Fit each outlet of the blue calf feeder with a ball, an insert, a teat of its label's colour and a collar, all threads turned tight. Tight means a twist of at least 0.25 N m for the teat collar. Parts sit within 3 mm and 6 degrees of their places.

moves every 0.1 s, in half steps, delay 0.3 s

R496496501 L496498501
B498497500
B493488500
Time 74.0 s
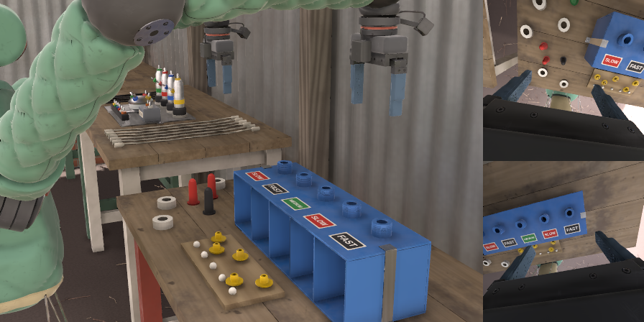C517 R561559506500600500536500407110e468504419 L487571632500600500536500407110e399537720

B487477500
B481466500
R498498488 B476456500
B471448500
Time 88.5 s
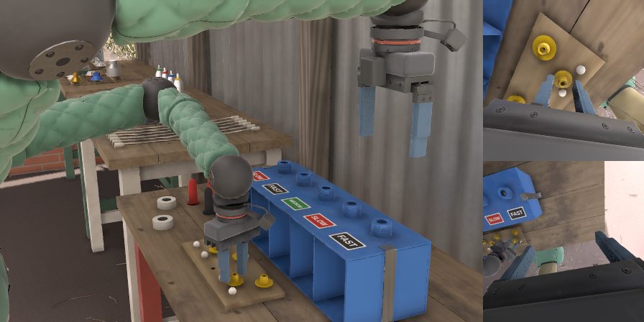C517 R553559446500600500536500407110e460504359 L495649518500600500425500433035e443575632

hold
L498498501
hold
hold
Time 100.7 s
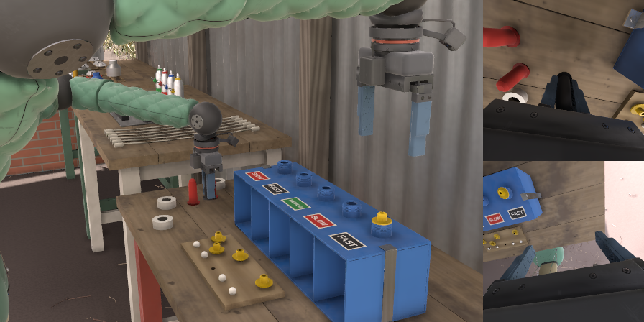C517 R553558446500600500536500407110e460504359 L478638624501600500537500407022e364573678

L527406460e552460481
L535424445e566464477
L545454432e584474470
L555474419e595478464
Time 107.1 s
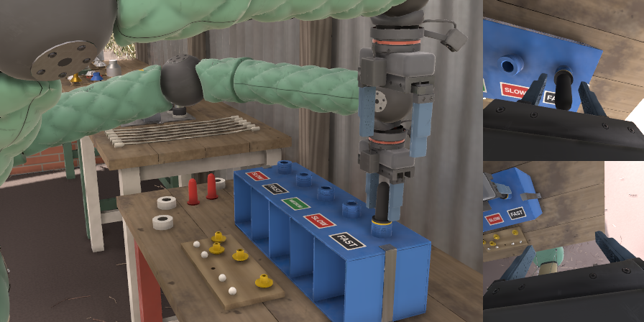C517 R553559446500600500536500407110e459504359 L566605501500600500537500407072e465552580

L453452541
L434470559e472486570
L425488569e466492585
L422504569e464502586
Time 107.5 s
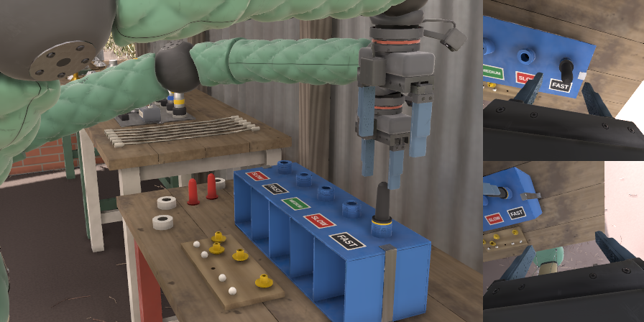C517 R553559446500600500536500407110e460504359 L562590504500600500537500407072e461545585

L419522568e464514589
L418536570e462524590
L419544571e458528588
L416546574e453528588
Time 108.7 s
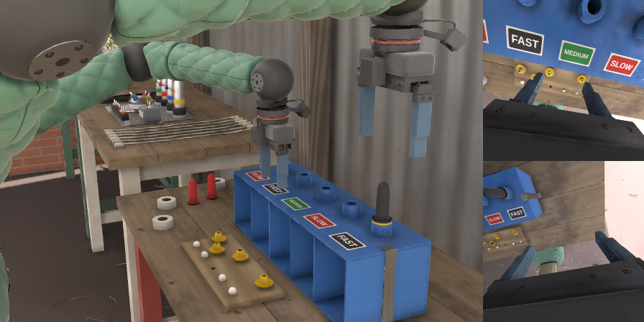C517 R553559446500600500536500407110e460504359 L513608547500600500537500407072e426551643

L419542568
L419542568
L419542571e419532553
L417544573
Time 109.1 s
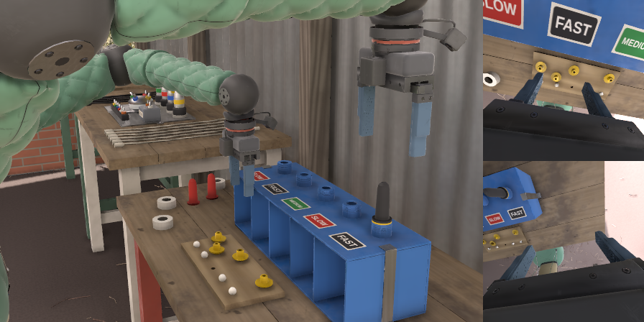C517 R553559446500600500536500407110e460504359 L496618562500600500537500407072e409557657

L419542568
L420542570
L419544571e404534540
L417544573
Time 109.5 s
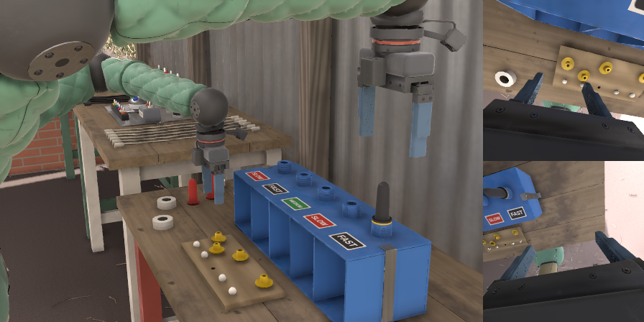C517 R553559446500600500536500407110e460504359 L479627577500600500537500407072e389564669

L419542568
L419542568
L430536560
L444530548e429522511
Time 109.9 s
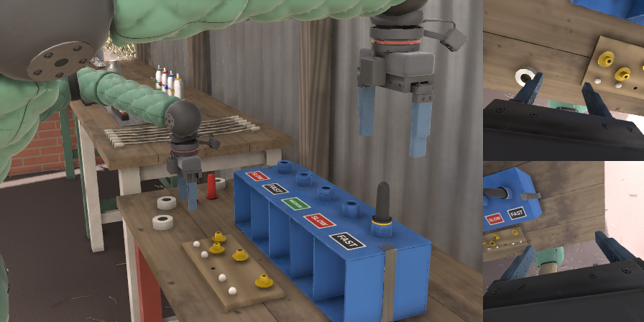C517 R553559446500600500536500407110e460505359 L462637592500600500537500407072e366571677

L464524532
L481520515
L493512504
L497502500
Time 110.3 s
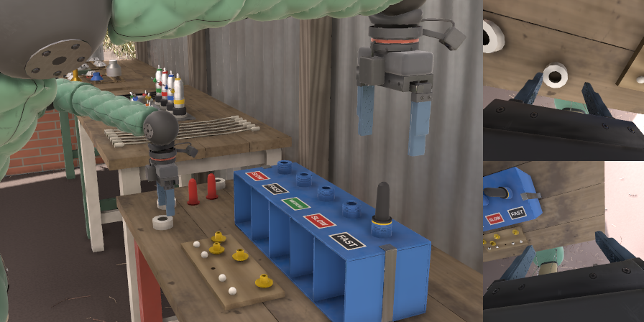C517 R553558446500600500536500407110e460504359 L449645603500600500537500407072e348577680

hold
hold
hold
hold
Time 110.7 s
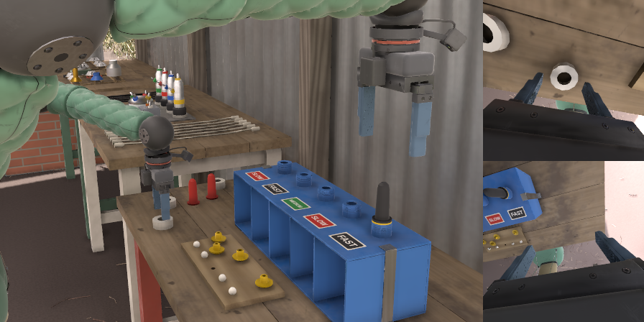C517 R553559446500600500536500407110e460504359 L447647605500600500537500407072e347578680

L500498497
L502498496
hold
hold
hold
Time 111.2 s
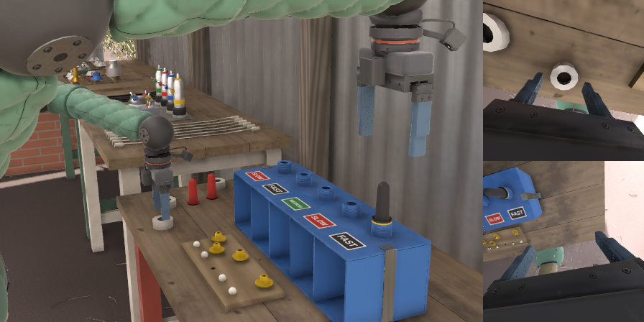C517 R553559446500600500536500407110e460504359 L447647604500600500537500407072e348578680

L497506500500510500500
L497514500500522500500
L499522498500528500500
L500526500500528500500
L500520500500518500500
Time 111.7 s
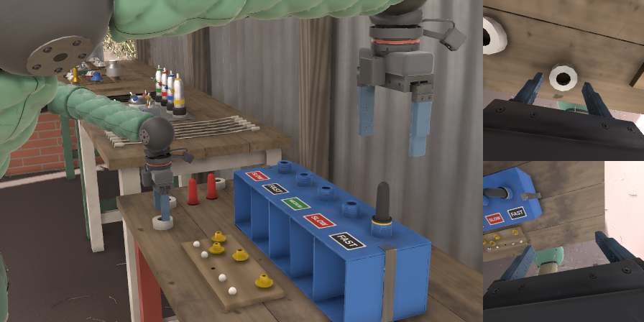C517 R553559446500600500536500407110e460504359 L447649604500600500530500404072e348578680

L499512498
hold
hold
hold
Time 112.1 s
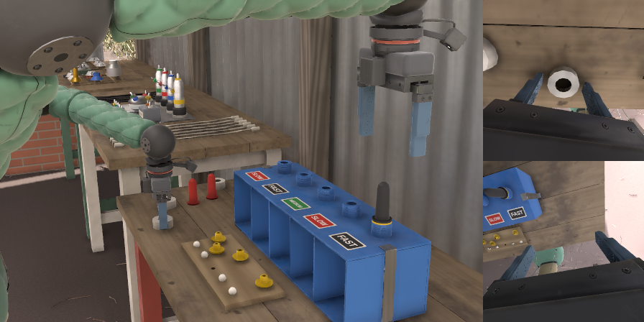C517 R553559446500600500536500407110e460504359 L448653604499600500516500401072e349580680

L497498500502500499460
L497498500502500499460
L498498501500500500460
L500496500
L499496498500500500460
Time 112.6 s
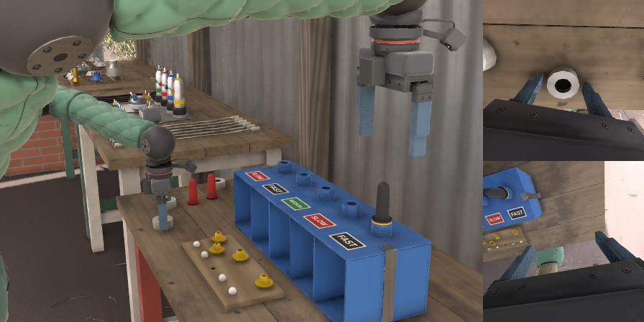C517 R553559446500600500536500407110e460504359 L447654604500600500516500401072e349580680

L499498498500500500490
L499498498499500498490
L499498498499500498490
hold
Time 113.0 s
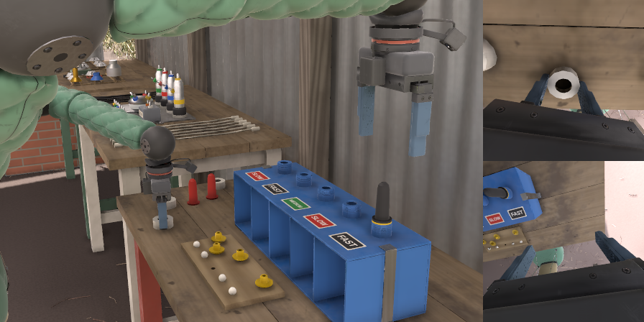C517 R553559446500600500536500407110e460504359 L447654604500600500516500401052e349580680

hold
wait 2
L498482501500488500500
L500468497500476500500
L514454486500470500500e532478495
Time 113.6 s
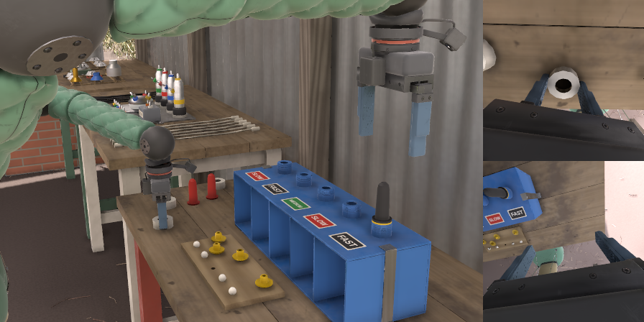C517 R553559446500600500536500407110e460504359 L447654604500600500516500401052e348580680

L530446470500470500500e553468493
L550442454501472502500
L563442441501472502500
L572440436500472500500
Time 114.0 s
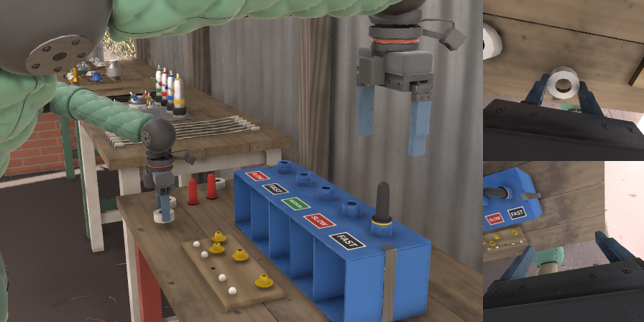C517 R553558446500600500536500407110e460504359 L451645601500600500535500406052e353576679

L572442433499470498500e608460468
L571442435499472498500e605460464
L572440433502472499500e605458458
L571442435500472500500e600462455
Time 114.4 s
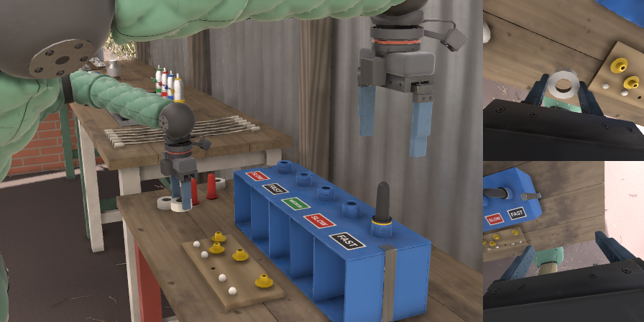C517 R553559446500600500536500407110e460504359 L465634589499600500554500416052e374568675

L571442435499472498500e595464451
L572442436499470498500e590466450
L573442435500470500500e593466443
L574448432500472500500e590464437
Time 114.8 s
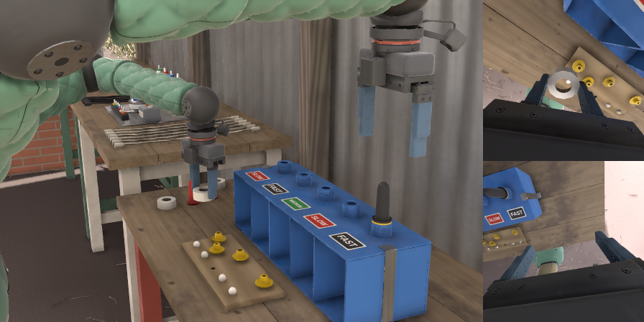C517 R553559446500600500536500407110e460504359 L481622575499600500571501429052e394559666

L577452430500472497500
L577460432500472497500
L577462432499472498500
L577462432500472500500e580478424
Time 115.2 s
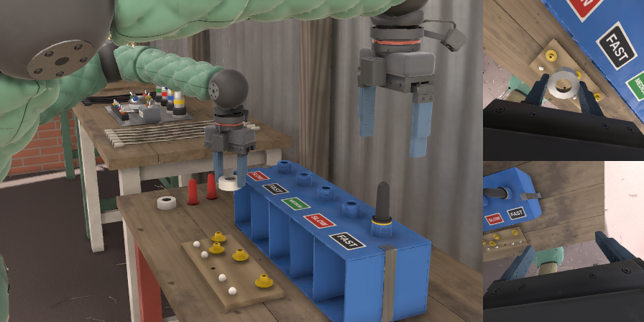C517 R553559446500600500536500407110e460504359 L498611560499600500584501446052e412550653

L578462431502470499500e578476418
L577460430500470497500e575480415
L578460428499472498500e573484412
L578460431499472498500e569484408
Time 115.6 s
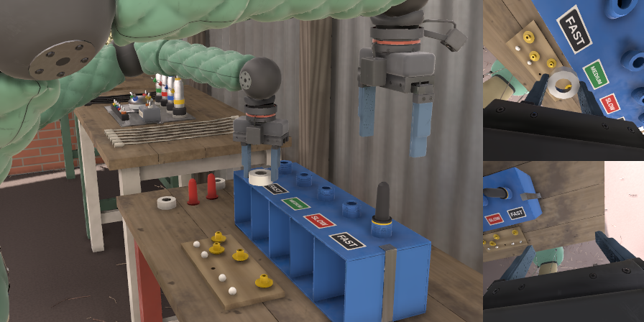C517 R553559446500600500536500407110e460504359 L515604546499600500594501465052e428544637

L580462430499470498500e568488403
L578462431500472497500e566492400
L577460430500472497500e565496396
L575460431502472499500e558494391
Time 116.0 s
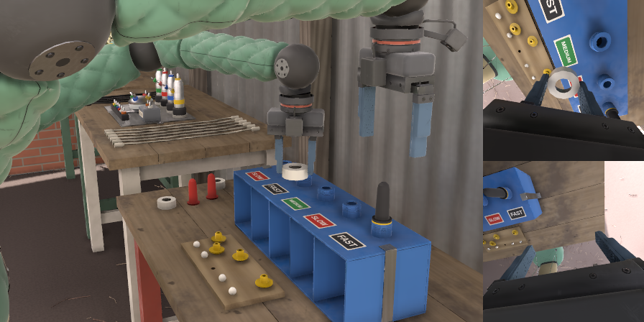C517 R553559446500600500536500407110e460504359 L532596530499600500599501486052e442539619

L578462431502472499500e557500384
L577470432500472497500e555508383
L573480435499470498500e552516383
L563490444499470498500e544520392
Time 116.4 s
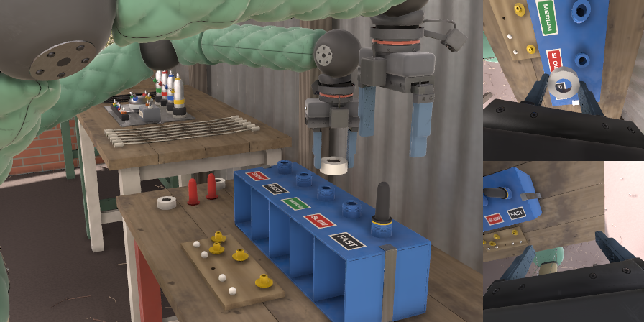C517 R553559446500600500536500407110e460504359 L550588515499600501600501507052e453536597

L551498456500472497500
L531506475500472497500
L514512489500474497500
L502508499500484500500
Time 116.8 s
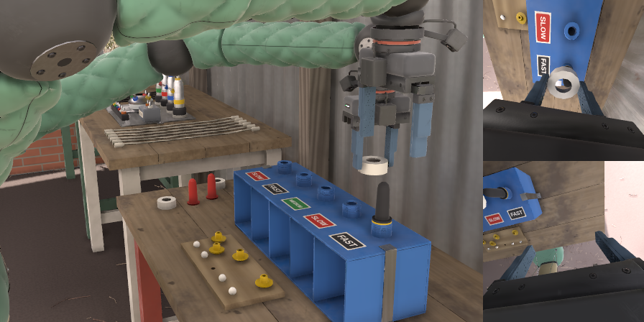C517 R553559446500600500536500407110e460504359 L564586503499600500596501528052e461537577

L497502500500494500500
hold
hold
hold
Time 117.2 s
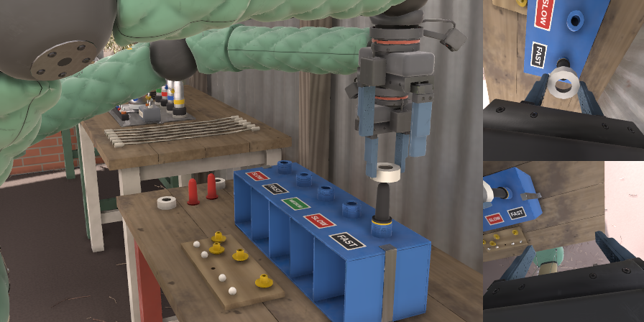C517 R553559446500600500536500407110e460504359 L566588501500600500591500540052e462539574

hold
L495496504
L494496505
hold
